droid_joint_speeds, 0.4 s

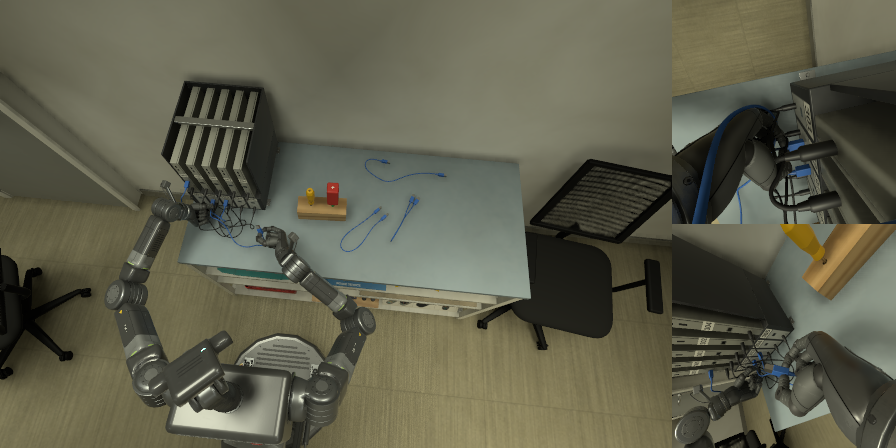R joints 52 19 -43 112 35 -65 135, 549 58 161, 24 96 -11, 74 -26 -62, 1, tips 16 35 106, 19 56 108, 6 45 63, -10 43 56, -22 42 51. L joints 72 43 -51 70 75 -79 134, 666 272 58, 47 -74 -48, 11 -49 86, 0, tips 16 -38 106, 20 -52 108, 6 -44 63, -10 -42 56, -22 -41 51. Torso joints 195. Base. Camera 154 -247 1354, 35 3 -93, 10 -100 1

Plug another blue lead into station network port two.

[0.00, 0.00, 0.00, -0.01, 0.00, 0.00, 0.00, 1.00, 0.000, 0.000, 0.000, 0.000, 0.000, 0.000, 0.000, 0.000, 0.000, 0.000, 0.000, 0.000, 0.000, 0.000, 0.000, 0.05, -0.07, 0.00, -0.14, -0.01, -0.01, -0.07, 1.00, 0.000, 0.000, 0.000, 0.000, 0.000, 0.000, 0.000, 0.000, 0.000, 0.000, 0.000, 0.000, 0.000, 0.000, 0.000, 0.000, -0.001, 0.000, 0.002]
